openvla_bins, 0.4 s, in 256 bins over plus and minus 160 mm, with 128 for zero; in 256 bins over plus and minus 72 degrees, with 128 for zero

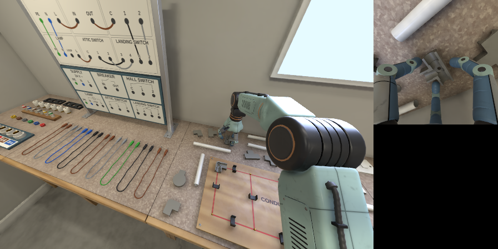R 243 83 715, 1 76 65, -15 -64 75, 60, tips 0 -38 147, 33 19 146, -33 19 146. Base. Camera 543, 0 -76 -65

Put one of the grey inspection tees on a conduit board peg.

128 128 128 128 128 128 66 128 138 128 121 123 129 136 123 128 128 128 128
